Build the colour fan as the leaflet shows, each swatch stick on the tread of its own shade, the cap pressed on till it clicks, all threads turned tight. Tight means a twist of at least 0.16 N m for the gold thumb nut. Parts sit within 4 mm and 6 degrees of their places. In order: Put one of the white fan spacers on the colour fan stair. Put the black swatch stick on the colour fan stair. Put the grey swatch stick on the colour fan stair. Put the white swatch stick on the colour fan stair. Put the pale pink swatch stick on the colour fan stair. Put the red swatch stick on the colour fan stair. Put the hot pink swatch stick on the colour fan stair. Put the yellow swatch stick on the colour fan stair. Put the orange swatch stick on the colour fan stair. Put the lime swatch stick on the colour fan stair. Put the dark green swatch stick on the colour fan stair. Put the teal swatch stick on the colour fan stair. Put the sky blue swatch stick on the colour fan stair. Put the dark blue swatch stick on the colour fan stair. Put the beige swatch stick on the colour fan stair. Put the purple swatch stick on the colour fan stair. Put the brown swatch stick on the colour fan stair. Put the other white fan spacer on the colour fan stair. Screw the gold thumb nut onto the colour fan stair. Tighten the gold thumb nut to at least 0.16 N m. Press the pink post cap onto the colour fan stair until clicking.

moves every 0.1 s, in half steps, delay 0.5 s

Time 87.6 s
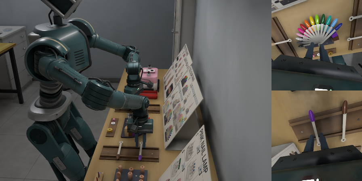C524 R503688514500600500400500509020e469597458 L497668568500600500456500410020e492619641

L513532575500408500500e455508559
L514532576499408498500e455504555
L514532576499406498500e454504551
L514532572500410500500e457504543
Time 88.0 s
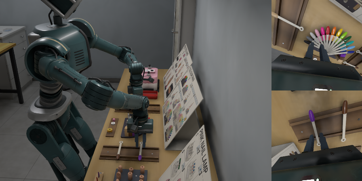C524 R503688514500600500400500509020e469597458 L500675584500600500526500403020e485624656

L511526560500426500500
L507518545500446500500
L505510524500470500500
hold
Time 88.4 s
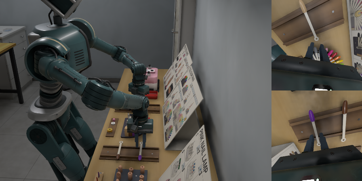C524 R503688514500600500400500509020e469597458 L503682601500600500582500443020e474627668

L500500500
hold
hold
hold
